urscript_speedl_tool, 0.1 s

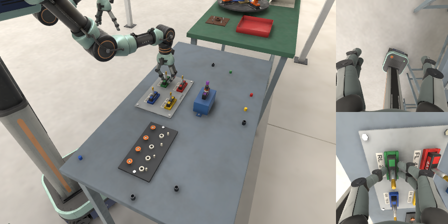R -13 654 910, 2 100 -4, 90 -3 -43, 22, tips 0 -19 146, 12 20 147, -12 20 147. L -354 519 1250, 0 100 0, 87 0 -50, 126, tips 0 75 145, 12 -74 147, -12 -74 147. Base. Camera 1512, 0 70 71, 100 0 0

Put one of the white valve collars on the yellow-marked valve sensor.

speedl(in_tool([0.000, 0.000, 0.000, 0.00, 0.00, 0.00]), a=5) # right
rq_move(202) # right
set_thumb([0.000, 0.000, 0.000]) # right
set_index([0.000, 0.000, 0.000]) # right
set_middle([0.000, -0.014, 0.000]) # right
speedl(in_tool([0.000, 0.000, 0.000, 0.00, 0.00, 0.00]), a=5) # left
rq_move(0) # left
set_thumb([0.000, 0.000, 0.000]) # left
set_index([0.000, 0.000, 0.000]) # left
set_middle([0.000, 0.000, 0.000]) # left
set_base([0.000, 0.000, 0.00])
